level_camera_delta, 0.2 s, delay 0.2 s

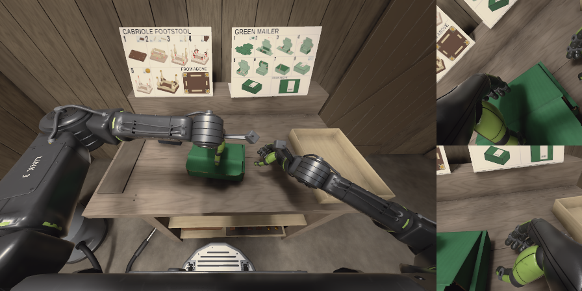R 162 468 344, -56 78 27, 43 0 90, 40, tips 16 19 125, 21 74 125, 4 74 125, -12 75 121, -28 77 109. L 1 414 330, -1 100 -2, -10 -2 -100, 79, tips 15 0 124, 21 -94 125, 4 -94 125, -12 -94 122, -28 -95 107. Base. Head 0 49. Camera 1414, 0 75 66, 100 0 0

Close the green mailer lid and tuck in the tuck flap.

R500500500500500500501t500500500m500501500l500500500 L501509504521500497499t500498500i500500500m500500500r500500500l500500500 B500500500 E500499
